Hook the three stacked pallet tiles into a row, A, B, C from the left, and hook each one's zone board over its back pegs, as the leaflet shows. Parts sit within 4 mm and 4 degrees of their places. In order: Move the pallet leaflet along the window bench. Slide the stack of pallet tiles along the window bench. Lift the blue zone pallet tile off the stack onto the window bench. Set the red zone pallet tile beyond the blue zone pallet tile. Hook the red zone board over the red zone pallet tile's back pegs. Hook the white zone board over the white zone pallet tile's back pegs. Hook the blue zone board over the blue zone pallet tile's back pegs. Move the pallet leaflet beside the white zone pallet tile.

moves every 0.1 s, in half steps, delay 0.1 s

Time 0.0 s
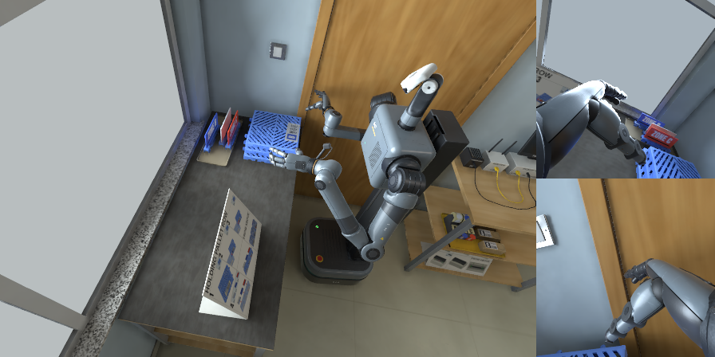C552 R585739575440551561547460579096t517487622i529606624m506607625r482607621e687749525 L538713452468540586595512530096t517513622i529394624m506393625r482393621e624752364

hold
B500500504
B498500513
B496500528
R500498498 B495500542
L503498497 B494500554
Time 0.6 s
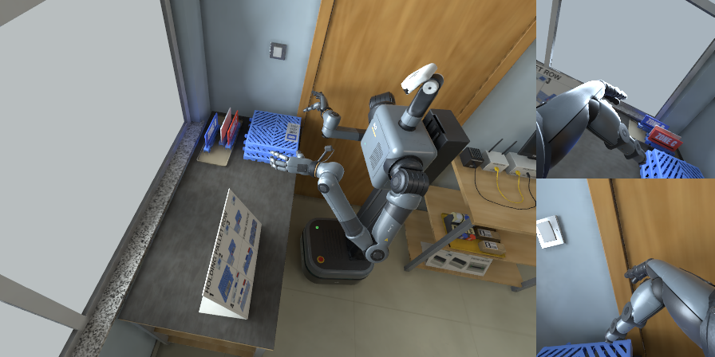C552 R580739571436551558542460582096t517487622i529606623m506607625r482607621e686749526 L539713446463540584593512535096t517513622i529394624m506393625r482393621e628752363

R499500498 L501500496 B493500562
R499500498 B492499569
L500500498 B491499574
B490499576
B491499575
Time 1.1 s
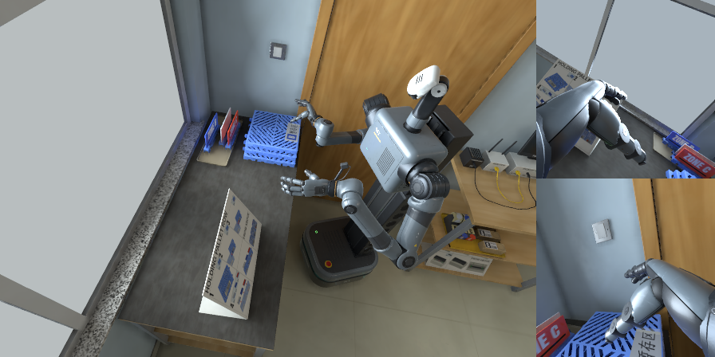C552 R557739547424551540521460589096t517487622i529606623m506607625r482607621e672750529 L549714415444540572581512557096t517513622i529394624m506393625r482393621e655752357

R500500500 B491499572
B492499567
B493499558
B494500548
R501500502 L500500502 B495500536
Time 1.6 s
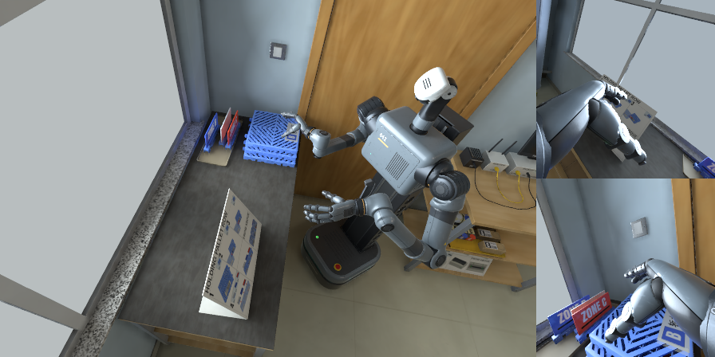C552 R542739518416551520498460592096t517487622i529606623m506607625r482607621e656750530 L567713389427540556565512575096t517513622i529394624m506393625r482393621e685751359

B497500523
L497500503 B500500510
R499500504 B509500503
R498502501 B523500503
B537500507
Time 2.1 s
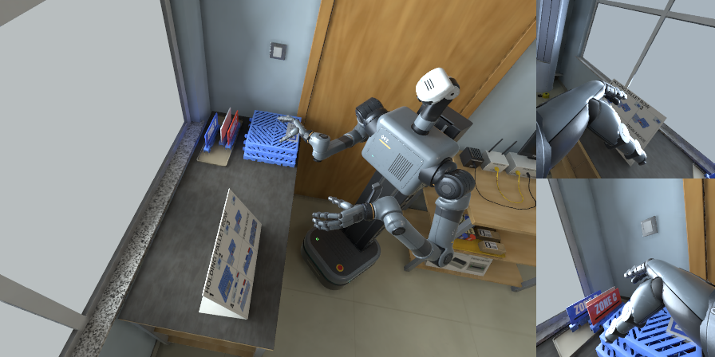C552 R538738511415551515493460592096t517487622i529606623m506607625r482607621e651749528 L570713383424540551560513579096t517513622i529394624m506393625r482393621e692752360

B544500510
B543500510
L500500500 B532500508
B515500504
hold
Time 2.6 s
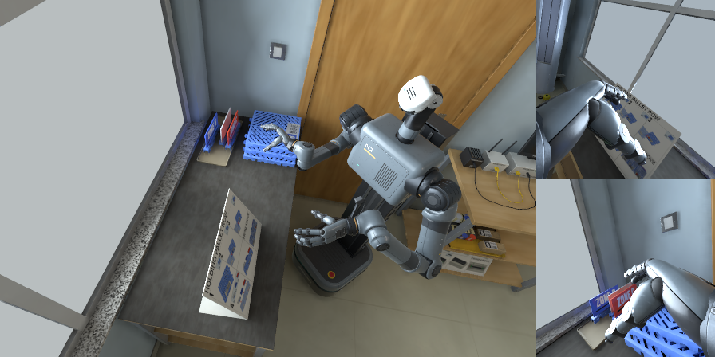C552 R518740494415551513490460591096t517487622i529606623m506607625r482607621e632749517 L553714367423540549558512581096t517513622i529394623m506393625r482393621e678752350

B500500498
B502500499
B503500499
B504500500
B505500500
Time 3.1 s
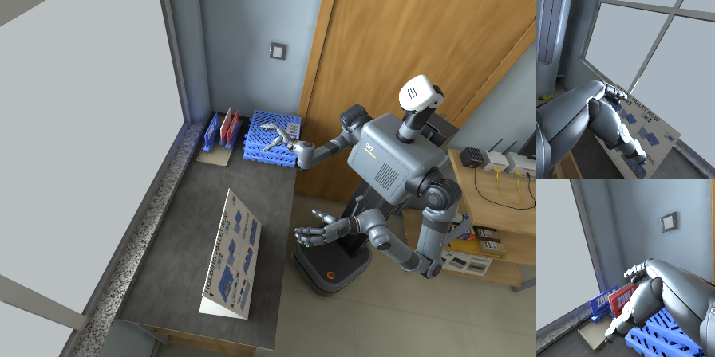C552 R518739495415551513490460591096t517487622i529606623m506607625r482607621e631749516 L554714368423540549558512581096t517513622i529394623m506393625r482393621e677752349

B506500501
B507500502
R498500500 B507500502
B508500502
B509500502
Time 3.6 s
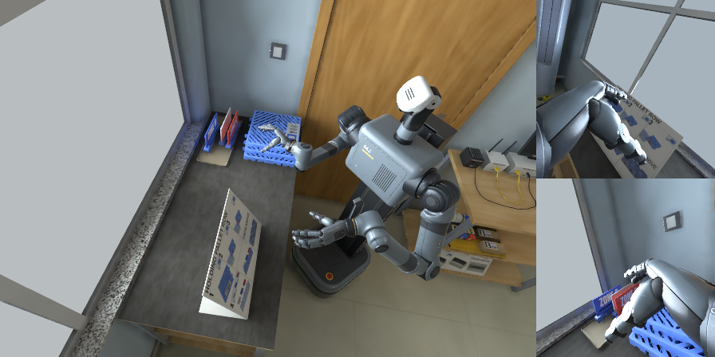C552 R515739493415551513490460591096t517487622i529606623m506607625r482607621e628749514 L552713366423540549558512581096t517513622i529394623m506393625r482393621e674752347

B509500502
B509500502
B510500502
B510500502
B511500503
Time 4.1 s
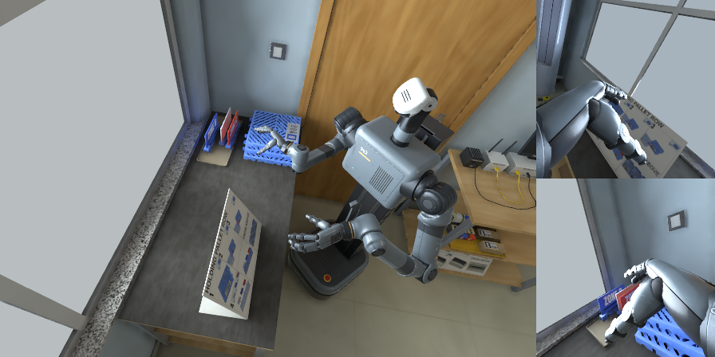C552 R511739489415551512489460591096t517487622i529606623m506607625r482607621e623749511 L548713362422540548557513581096t517513622i529394623m506393625r482393621e671752345

B511500503
B511500502
B511500502
B511500502
B510500502
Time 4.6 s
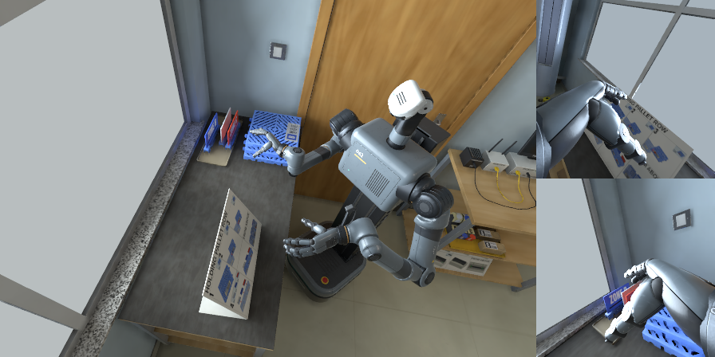C552 R506739484415551511488460591096t517487622i529606623m506607625r482607621e618749507 L544713358422540548556513582096t517513622i529394623m506393625r482393621e667752341

B510500502
B510500502
B510500502
B509500502
B508500501
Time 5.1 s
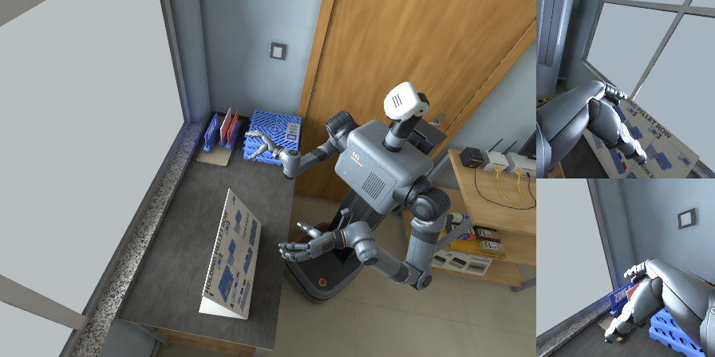C552 R501739480415551511488460591096t517487622i529606623m506607625r482607621e613749504 L540713354422540547556513582096t517513622i529394623m506393625r482393621e663752338

B508500501
B507500501
B506500501
B506500501
B505500501
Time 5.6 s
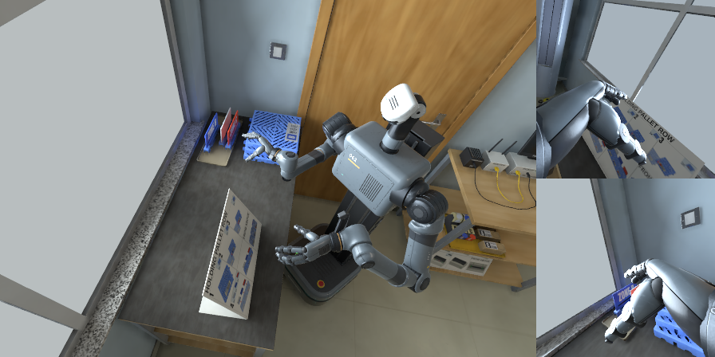C552 R498739477415551510487460591096t517487622i529606623m506607625r482607621e609749501 L537713351421540547555512582096t517513622i529394623m506393625r482393621e660752336

B504500501
B503500500
hold
B501500500
hold
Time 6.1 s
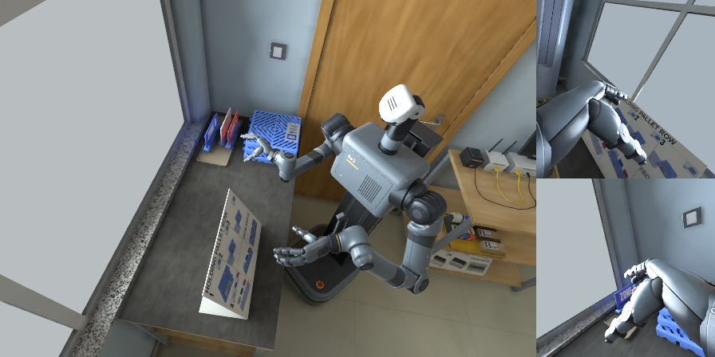C552 R496739476415551510487460591096t517487622i529606623m506607625r482607621e607749500 L536713350421540547555512583096t517513622i529394623m506393625r482393621e659752335

hold
hold
hold
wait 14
B499500496
B498500487
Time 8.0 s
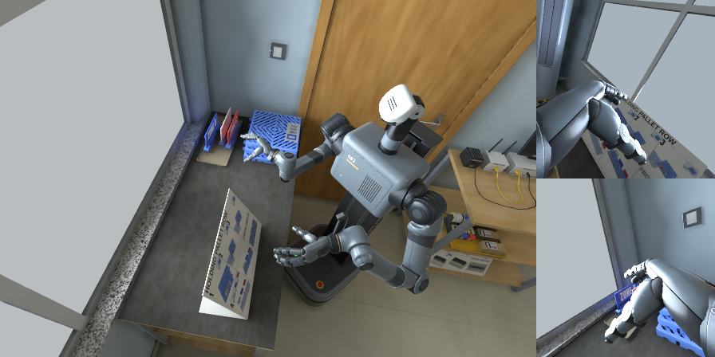C552 R496739476415551510487460591096t517487622i529606623m506607625r482607621e607749500 L536713350421540547555512583096t517513622i529394623m506393625r482393621e659752335

B496500475
R501500502 B494500463
R501500504 L499500504 B492500454
B490500445
R501500502 L500498502 B489501438
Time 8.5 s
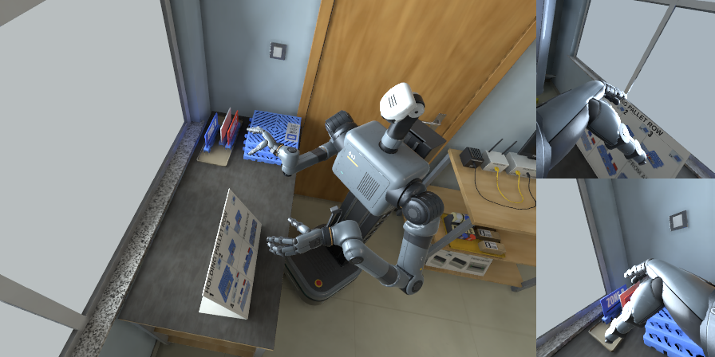C552 R504739491416551519496460592096t517487622i529606623m506607625r482607621e617749504 L530714361426540554563512577096t517513622i529394623m506393625r482393621e651752334

B488501431
B487501426
B486501422
L501500502 B485501419
B485501419
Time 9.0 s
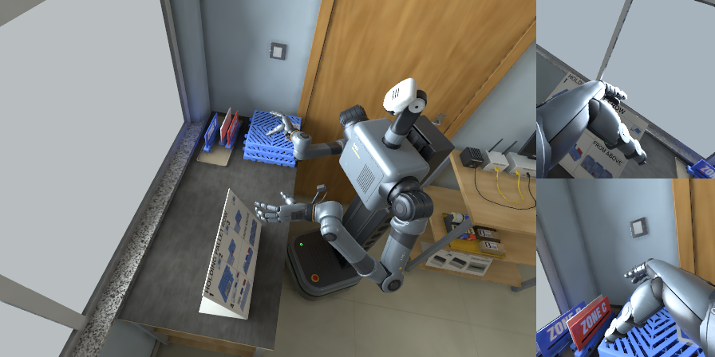C552 R530739525424551539520460590096t517487622i529606623m506607625r482607621e643749508 L522713393443540571581512558096t517513622i529394623m506393625r482393621e632752336

R502498500 B486501420
B487501423
L499500498 B487501427
B488501432
B489501440
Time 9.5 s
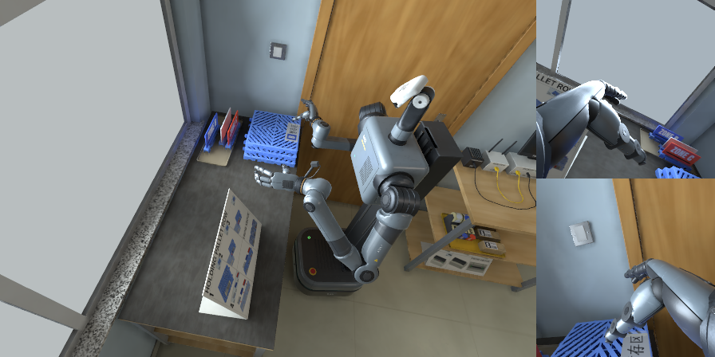C552 R569739554438551560545460580096t517487622i529606623m506607625r482607621e672749505 L524713430466540585594512532096t517513622i529394623m506393625r482393621e612752344

L500500498 B490501448
R499500498 B492501458
B494500468
R496500499 L499500498 B496500479
B498500489
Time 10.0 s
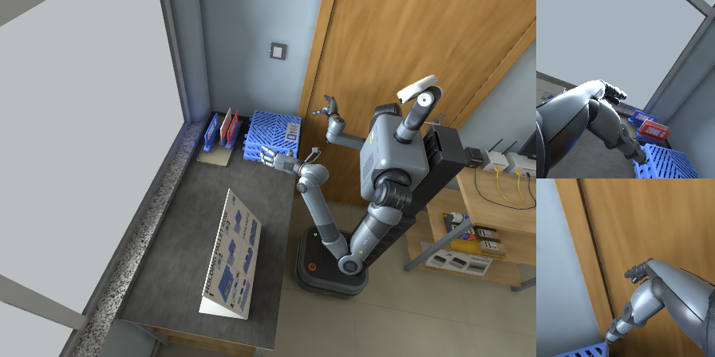C552 R598739566450551570559460571096t517487622i529606623m506607625r482607621e690749499 L530713453482540590598513514096t517513622i529394623m506393625r482393621e601752351

R496500499 L499500498
hold
hold
hold
R502500500
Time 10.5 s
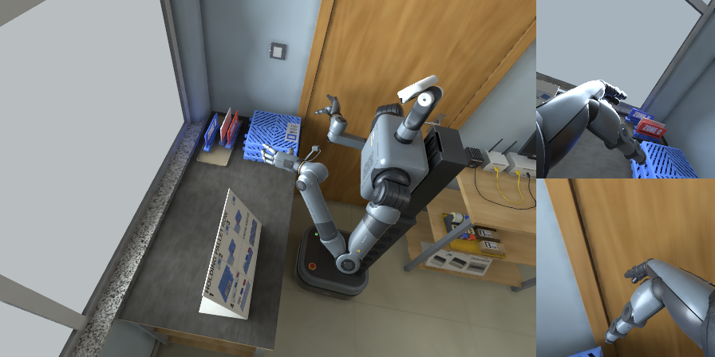C552 R600739567452551571560460569096t517487622i529606623m506607625r482607621e691749498 L531713454484540590598512512096t517513622i529394623m506393625r482393621e600752352

hold
hold
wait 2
L503496503502502499500
L506492508507504498500
L507486514514508495500e495496497
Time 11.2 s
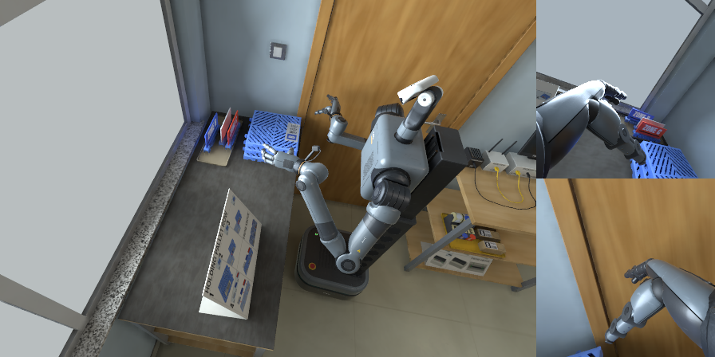C552 R600739567452551571560460569096t517487622i529606623m506607625r482607621e691749498 L531713455484540590599512512096t517513622i529394623m506393625r482393621e600752352

L510482519518510492500e489492493
L514476520523512489500e487492493
L518468521529514484500e487494495
L518462521533516482500e485492494
L516456520540518479500e485490494
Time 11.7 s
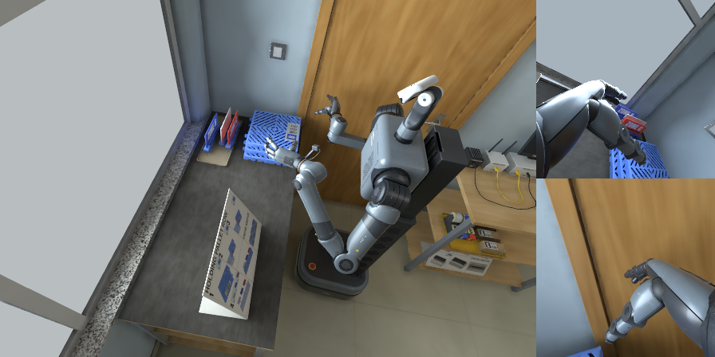C552 R600739567452551571560460569096t517487622i529606623m506607625r482607621e691749498 L535707460496523597600502503096t517513622i529394623m506393625r482393621e597750351

L515448516546520474500e483488494
L508440508549520469500e479486493
L501434502552518465500e477484492
L491430494555518460500e477482492
L476428482559518453500e478480490
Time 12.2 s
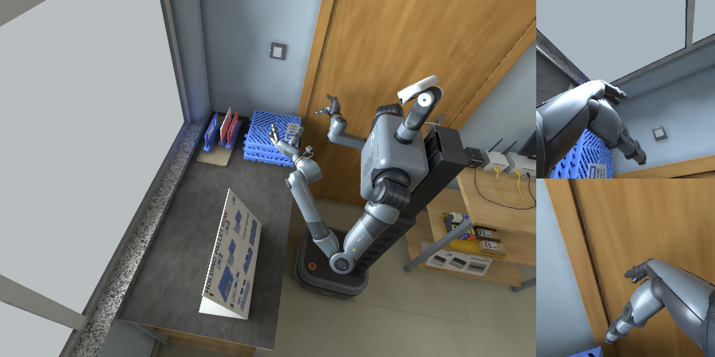C552 R600739567452551571560460569096t517487622i529606623m506607625r482607621e691750498 L538690463514479597596479481096t517513622i529394623m506393625r482393621e592747349

L460428470562516447500e477480492
L440430458563512444500e475478492
L420438447567508438500e475476492
L403450435570506435500e475476492
L385466424571502429500e475474492
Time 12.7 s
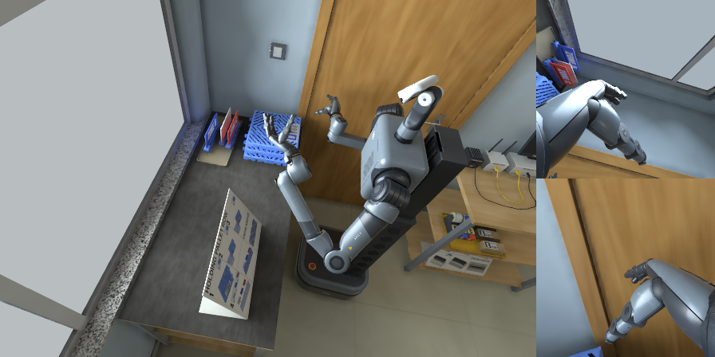C552 R600739567452551571560460569096t517487622i529606623m506607625r482607621e691749498 L525669453500425566574456449096t517513622i529394623m506393625r482393621e585740347

L367488413572496425500e474470489
L359508403574490426500e474468489
L355530394574484426500e474466487
L354550383575478424500e474462487
L360552358582470428500e473464491
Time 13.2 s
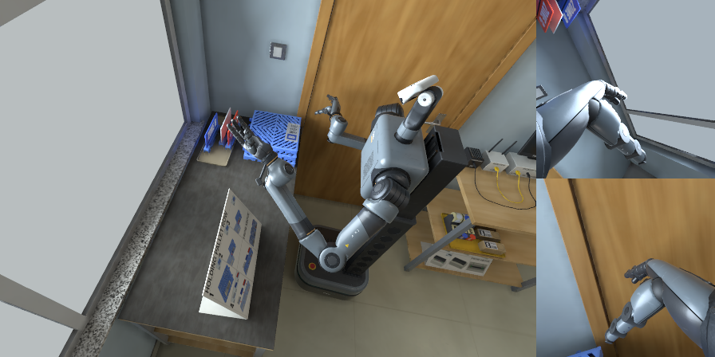C552 R600739567452551571560460569096t517487622i529606623m506607625r482607621e691749498 L487667427442419507546461421096t517513622i529394623m506393625r482393621e578733345

L372528318596460435500e472466497
L394510286611452443500e470466505
L424512283622448448500e469466509
L454528305626450451500e468468511
L480546340623454454500e471468509
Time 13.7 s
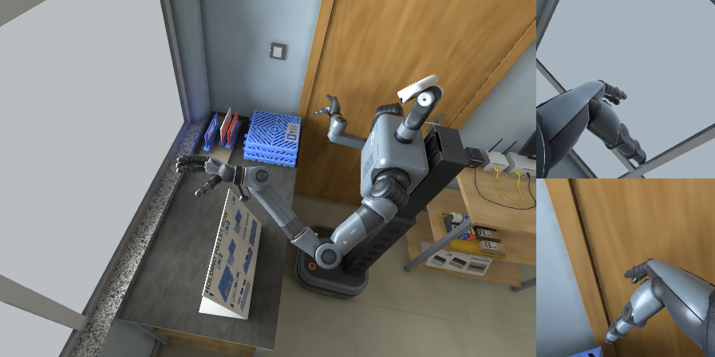C552 R600739567452551571560460569096t517487622i529606623m506607625r482607621e691749498 L455678375424494435565509424096t517513622i529394623m506393625r482393621e570724345

L501558381618458455500e475468510
L513564423608466455500e477468509
L514566462594478455500e483470504
L513566489578488458500e486472499
L514558503568494459500e491472496
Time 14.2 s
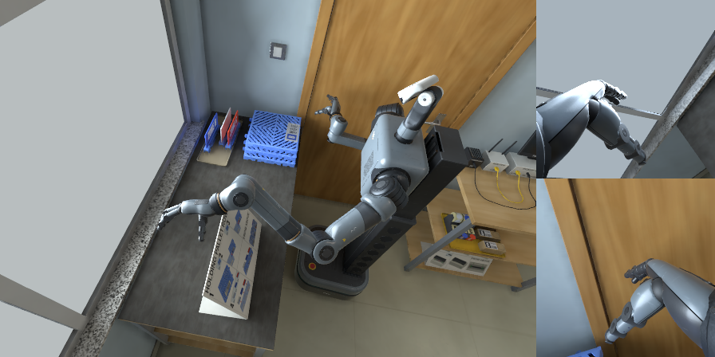C552 R600739567452551571560460569096t517487622i529606623m506607625r482607621e691749498 L455698347465584458593527475096t517513622i529394623m506393625r482393621e564716346

L516546510561496464500e491474496
L520534517558498467500e493476494
L523522522555500468500e495478495
L525510525550500471500e496478493
L525502525546502474500e497482495
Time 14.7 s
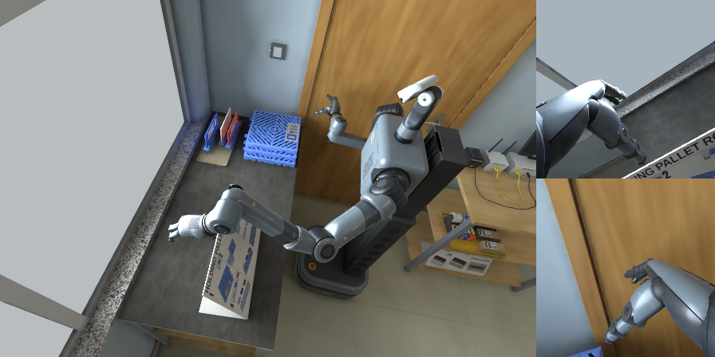C552 R600739567452551571560460569096t517487622i529606623m506607625r482607621e691749498 L461710353498599512599503487096t517513622i529394623m506393625r482393621e562709345

L523496522541502475500e497480495
L522490520536502478500e497482497
L520488517531504481500e500486498
L519486515528504486500e499490498
L516486512524504487500e500490498
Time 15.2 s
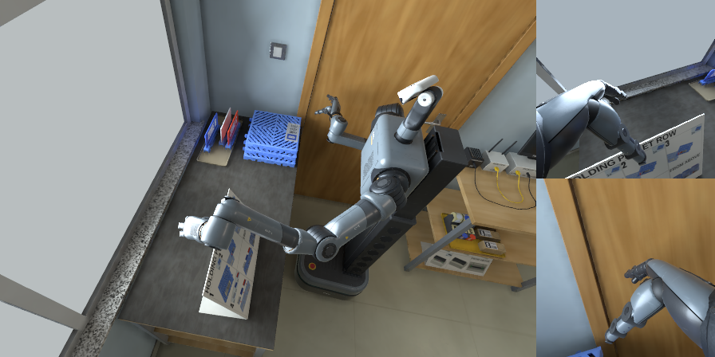C552 R600739567452551571560460569096t517487622i529606623m506607625r482607621e691749498 L468708360520586547598487483096t517513622i529394623m506393625r482393621e562705344

L512490509517502490500e499492498
L511492507512502493500e500496498
L507494504509502496500
hold
hold
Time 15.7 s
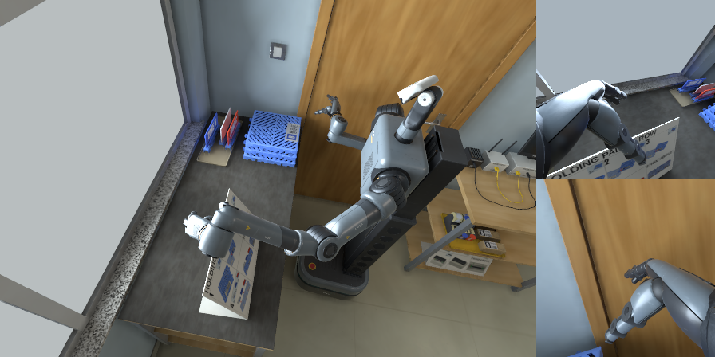C552 R600739567452551571560460569096t517487622i529606623m506607625r482607621e691749498 L472705363528576559596482478096t517513622i529394623m506393625r482393621e562703343

L500498502
hold
hold
hold
L500502500
R500510500e500510500 L500510500e500508498
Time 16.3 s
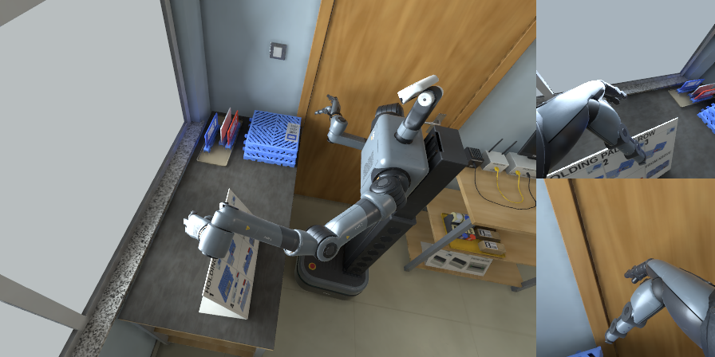C552 R600739567452551571560460569096t517487622i529606623m506607625r482607621e691749498 L472705363528576559596482478096t517513622i529394623m506393625r482393621e561703344

R500526500e500526500 L500524500e500524498
R500540500e500538500 L500540498e500540500
R500550500e502542499 L500552500e502548500
R500550500e502542499 L500552500e502548500
R500544500e500542498 L500544500e500542500
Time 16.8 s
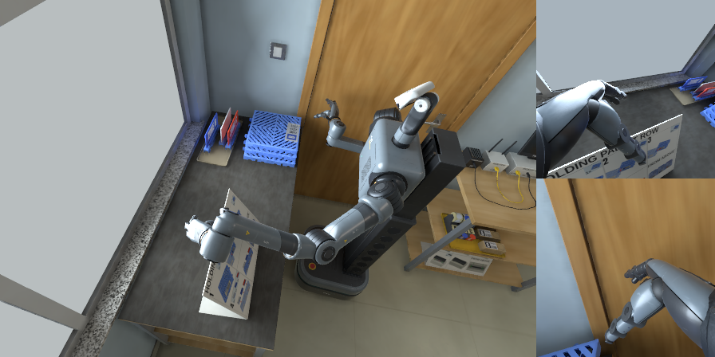C552 R600747567452551571560460569096t517487622i529606623m506607625r482607621e691756498 L472713363528576559596482478096t517513622i529394623m506393625r482393621e562711343

R500542500e500540500 L500540500e500540500
R500540500e500540500 L500538500e500538500
R502530500e498542501 L502528500e498534501
Re497530503 L500512500
hold
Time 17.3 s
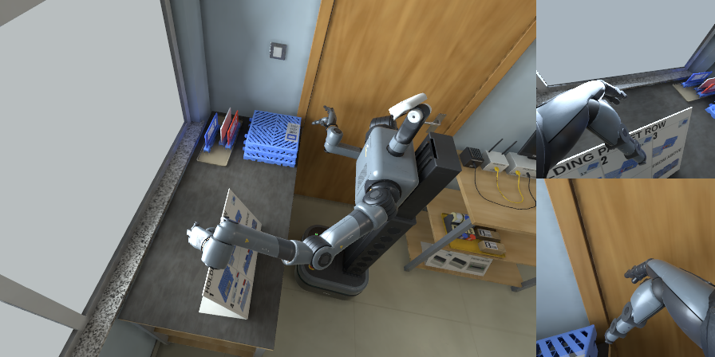C552 R600758567452551571560460569096t517487622i529606623m506607625r482607621e691767498 L472724363528576559596482478096t517513622i529394623m506393625r482393621e562722343

hold
L502500500
hold
Lt500498501i500502501m500503500r500503500
L502506500t500496501i500504501m500505500r500505500
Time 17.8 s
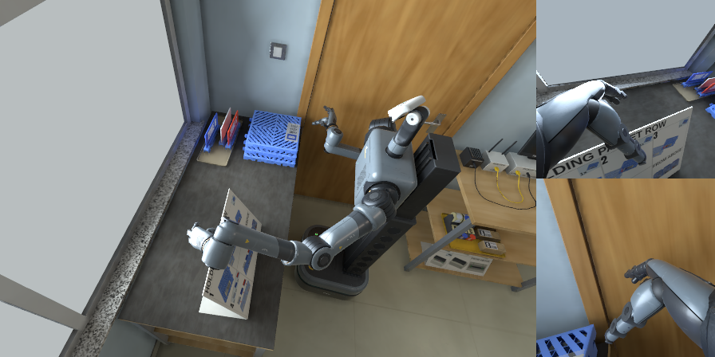C552 R600758567452551571560460569096t517487622i529606623m506607625r482607621e691769499 L472724363528576559596482478096t517513622i529394623m506393625r482393621e561722344

L503510503m500505500r500505500
R500500500 L505512503t500496501i499505500m500505500r500505500
L506512501t500492501i499506500m500505500r500505500
L504512501i499505500m500505500r500505500
L504514501i499506500m500505500r500505500
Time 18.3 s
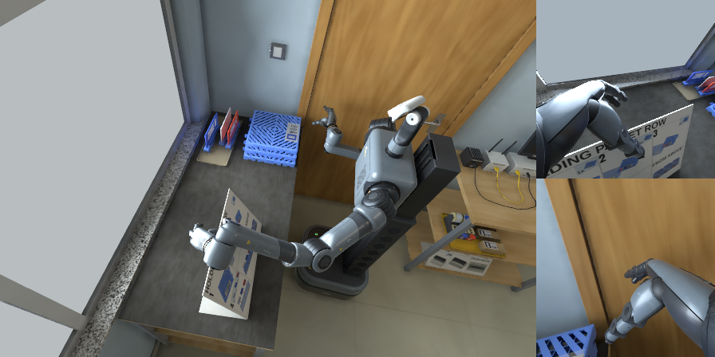C552 R600758567452551571560460569096t517487622i529606623m506607625r482607621e691769499 L473727363528576559596482478086t517504624i528403625m506401624r483402621e563725343

L505512503500502500500t500497500i499506500m500505500r500505500
L505512503t500497500i499505500m500505500r500505500
L504512501t500497500i499506500m500505500r500505500
L504510501t499497500i499506500m500505500r500505500
L504510501t499497500i499505500m500505500r500505500
